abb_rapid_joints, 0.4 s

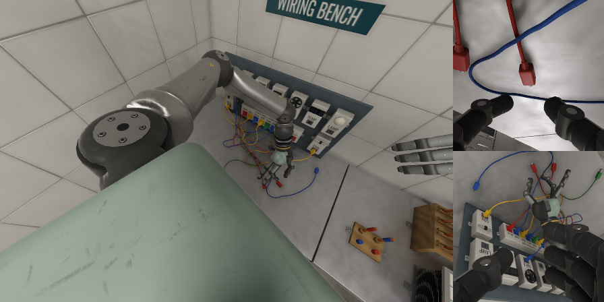R joints 130 41 -108 110 -58 36 23, 503 -74 1298, 5 44 -89, -87 46 18, 27, tips 0 -23 145, 23 21 146, 0 21 146, -23 21 146. L joints 82 37 -113 91 -48 20 -57, 479 107 911, -22 -45 -86, 92 -38 -3, 27, tips 0 23 145, 23 -102 129, 0 -21 147, -23 -102 129. Torso joints 860. Base. Camera 101 54 1573, 34 42 -84, 77 -64 0
T_ROB_R: MoveAbsJ [130.4,40.8,-107.9,110.0,-57.9,36.1,22.6], vmax, fine, tool0;
T_ROB_R: g_MoveTo 26.8;
T_ROB_R: Set_thumb [0.0,-23.1,144.8];
T_ROB_R: Set_index [23.0,21.5,146.3];
T_ROB_R: Set_middle [0.0,21.5,146.3];
T_ROB_R: Set_ring [-23.0,21.5,146.3];
T_ROB_L: MoveAbsJ [82.2,37.1,-113.3,90.7,-47.6,20.0,-57.0], vmax, fine, tool0;
T_ROB_L: g_MoveTo 26.8;
T_ROB_L: Set_thumb [0.0,23.2,144.9];
T_ROB_L: Set_index [23.0,-102.4,129.4];
T_ROB_L: Set_middle [0.0,-21.3,146.6];
T_ROB_L: Set_ring [-23.0,-102.4,129.1];
Set_torso [860.4];
Set_base [0.0,0.0,0.0];

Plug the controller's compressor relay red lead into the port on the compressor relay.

T_ROB_R: g_MoveTo 26.7;
T_ROB_R: Set_thumb [0.0,-23.0,144.4];
T_ROB_R: Set_index [23.0,21.6,146.3];
T_ROB_R: Set_middle [0.0,21.6,146.3];
T_ROB_R: Set_ring [-23.0,21.6,146.3];
T_ROB_L: MoveAbsJ [79.7,36.2,-113.7,89.8,-45.9,18.4,-57.5], vmax, fine, tool0;
T_ROB_L: g_MoveTo 27.0;
T_ROB_L: Set_thumb [0.0,23.4,144.5];
T_ROB_L: Set_index [23.0,-101.8,129.7];
T_ROB_L: Set_middle [0.0,-21.2,146.6];
T_ROB_L: Set_ring [-23.0,-102.7,128.8];
Set_base [-0.1,0.0,0.0];
